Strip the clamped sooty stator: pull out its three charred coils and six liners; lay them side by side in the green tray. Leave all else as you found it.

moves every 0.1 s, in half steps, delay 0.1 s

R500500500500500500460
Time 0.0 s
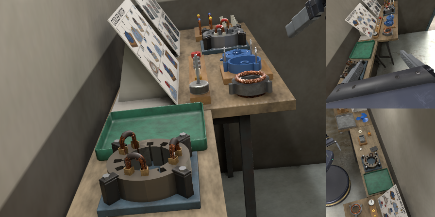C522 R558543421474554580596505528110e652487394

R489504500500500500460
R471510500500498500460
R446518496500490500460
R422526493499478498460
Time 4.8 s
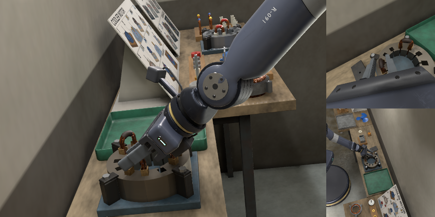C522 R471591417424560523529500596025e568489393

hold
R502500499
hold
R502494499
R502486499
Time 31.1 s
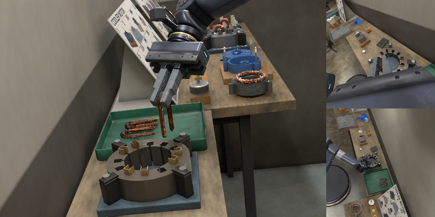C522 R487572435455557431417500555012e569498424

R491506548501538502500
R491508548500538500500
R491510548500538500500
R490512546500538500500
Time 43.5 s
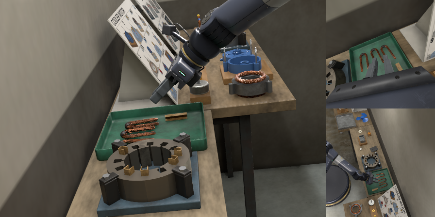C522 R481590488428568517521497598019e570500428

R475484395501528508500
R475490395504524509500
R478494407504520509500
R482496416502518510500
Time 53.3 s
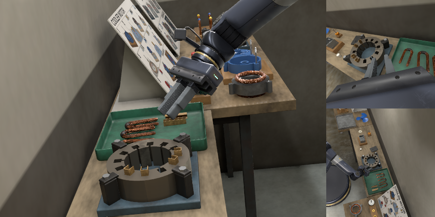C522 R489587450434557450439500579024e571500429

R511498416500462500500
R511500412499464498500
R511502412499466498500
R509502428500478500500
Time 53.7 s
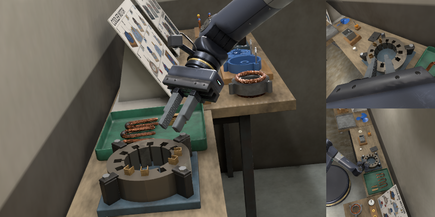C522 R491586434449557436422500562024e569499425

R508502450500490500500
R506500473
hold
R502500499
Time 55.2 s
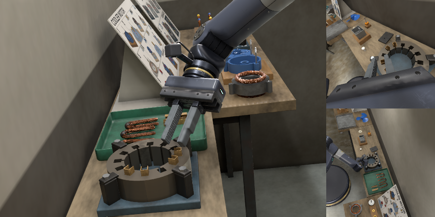C522 R492587422456557431416500554024e567498421

R495526489
R496524491
R498520495
R500512496
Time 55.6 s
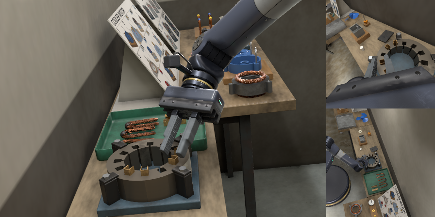C522 R491593420456557431416500554024e565500422

R501506497
hold
hold
R503498501500502500476
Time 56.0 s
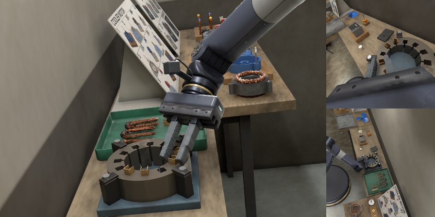C522 R491595420456557431416500554024e564501423

hold
hold
hold
hold
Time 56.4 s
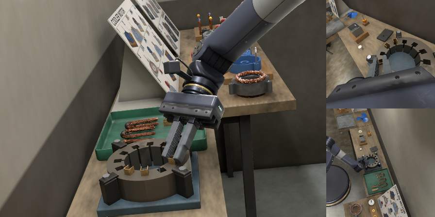C522 R491595420456557431416500554014e564501422

R504494498
R504490498
R502484499
R502478499
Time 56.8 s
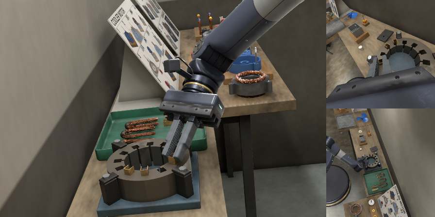C522 R491593420455557431416500554014e565500422

R502466499
R504454498
R504446498
R504446498
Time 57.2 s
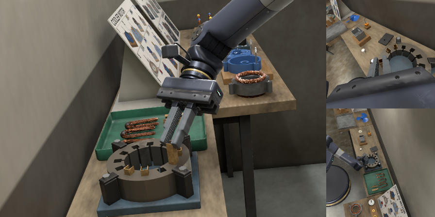C522 R491584420455557431416500554014e568496419

R502456499
R502468499
R502482499
hold
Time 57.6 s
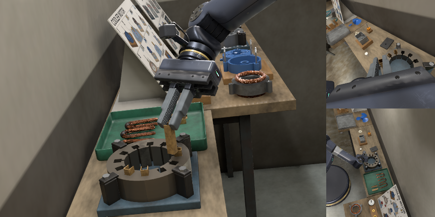C522 R491577420456557431416500554014e571493417

hold
hold
R504492518501502502508
R506488539501506502500
R509488559500516500500
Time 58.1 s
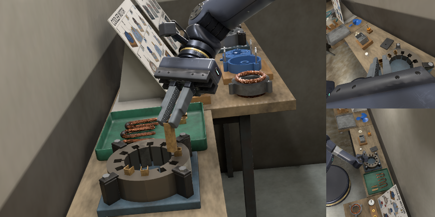C522 R491576422454557432417500555014e572493418

R513494573500526500500
R514500579500534500500
R515506577500536500500
R513508573500538500500
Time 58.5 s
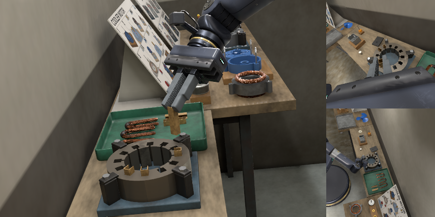C522 R493576438442557442429500571014e576493422

R514510575500538500500
R516512574501538502500
R514512575500538500500
R513512573501536497500
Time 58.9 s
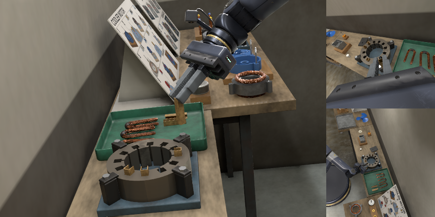C522 R496578454428557460452500588014e581493425

R512516571504536494500
R510518572505536491500
R509518568504536489500
R506524567503536488500
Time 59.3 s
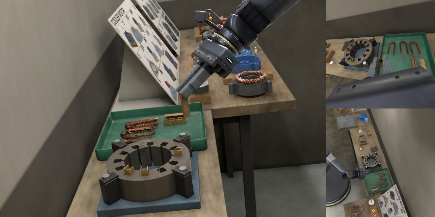C522 R498582470423561481477500597014e582493426

R503532566502534486500
R497546563501528487500
R491558554501520488500
R490554537501512493500
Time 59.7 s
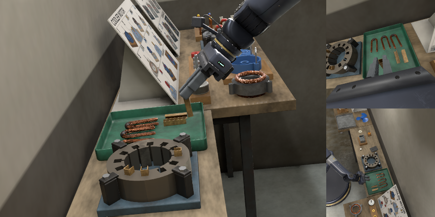C522 R498591484427569499499501600014e578498431

R487540519
R470526507
R456520500
R453528499
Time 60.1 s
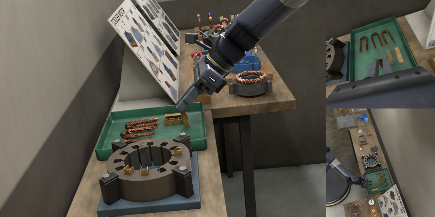C522 R493599488429570502503500600014e573503435

R458540499
R469546499
R482542499500500500514
R494522501500500500505
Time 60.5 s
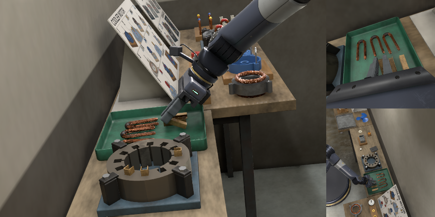C522 R485607488429570502503500600014e567510438

hold
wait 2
R501498497
hold
hold
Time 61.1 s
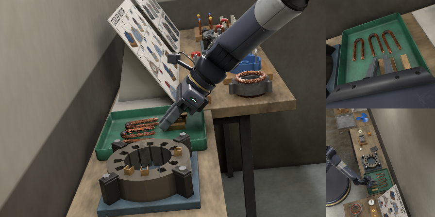C522 R484609488429570502503500600019e566511438

hold
R503482497
R503464492
R504444480501500502500
R508432468500500504500
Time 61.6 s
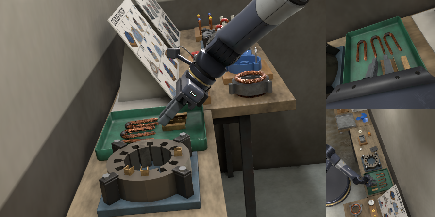C522 R484602486429570502503500600019e569506435

R513428446500500511500
R516434427500500515500
R518452413501500517500
R519468406501500517500
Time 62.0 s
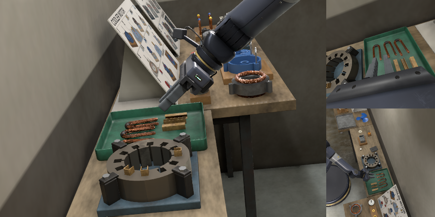C522 R487589472422563503503500600019e575494424

R519482401499502513500
R519488400500502509500
R519494400
R519498400
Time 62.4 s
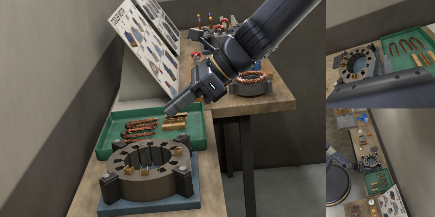C522 R491586451418557504504500600019e580487412

R519500401
R518502409498500501500
R514502428
R508504450
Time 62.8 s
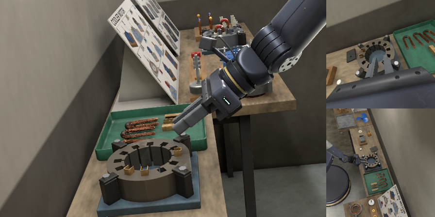C522 R494586433418557504505500600019e583484404

R505502476
hold
hold
R501500502
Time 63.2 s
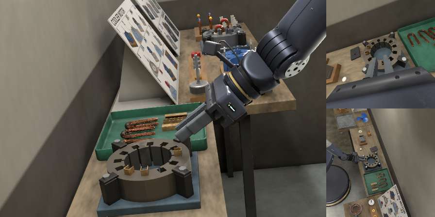C522 R495586428418557504505500600019e584483401

hold
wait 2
R496512500
R489524500
R487530501
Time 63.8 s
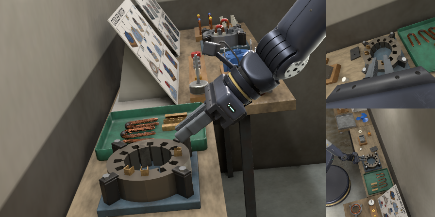C522 R495587428418557504505500600019e583483402

R490528502
R494522501
R498514501
hold
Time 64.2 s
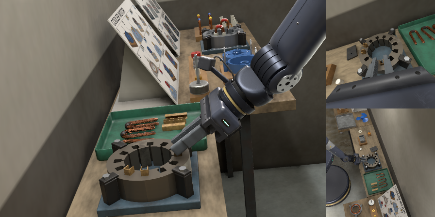C522 R492594429418557504505500600019e577486405

hold
hold
R502500499500500500481
hold
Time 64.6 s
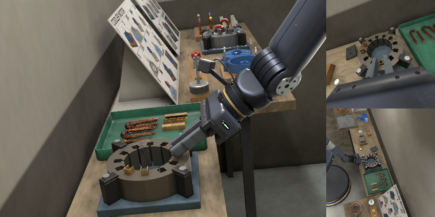C522 R492594429418557504505500600016e576487405

hold
hold
R502496499
R502492499
R502486499
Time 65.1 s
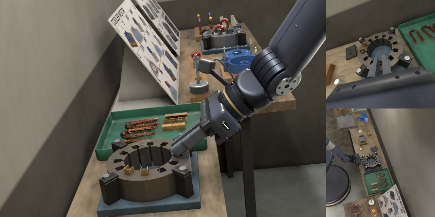C522 R492594429418557504505500600012e577486405

R502482499
R500474500
R500460500
R503452501
